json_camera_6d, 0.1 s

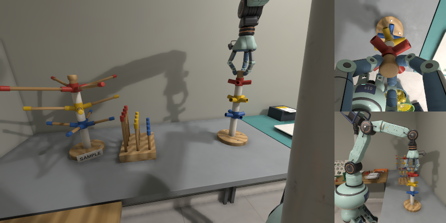R 337 -180 686, 2 94 33, 98 5 -19, 26, tips 0 -22 146, 17 9 145, -17 14 146. Base. Camera 401, -2 -95 -33
{"arm": {"position": [0.337, -0.180, 0.686], "rotation": [0.201, -0.330, 0.922, 0.980, 0.052, -0.194], "gripper": 0.026, "thumb": [0.000, -0.022, 0.146], "index": [0.017, 0.009, 0.145], "middle": [-0.017, 0.014, 0.146]}, "base": [0.000, 0.000, 0.000]}

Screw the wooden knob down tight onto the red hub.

{"arm": {"position": [0.336, -0.179, 0.685], "rotation": [0.208, -0.329, 0.921, 0.978, 0.054, -0.201], "gripper": 0.011, "thumb": [0.001, -0.004, 0.137], "index": [-0.008, 0.007, 0.132], "middle": [-0.003, -0.013, 0.131]}, "base": [0.000, 0.000, 0.000]}
